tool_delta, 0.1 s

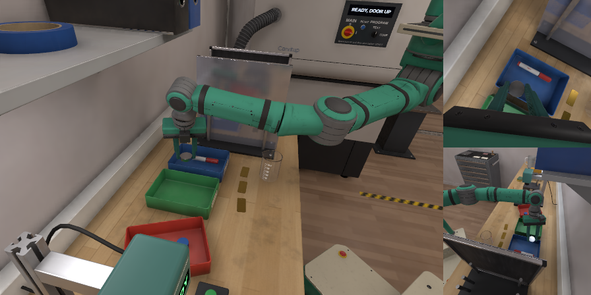R -102 506 717, -4 94 34, 99 0 13, 43. Camera 588, 2 55 84, 100 -4 0

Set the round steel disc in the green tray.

R469497479505500485490
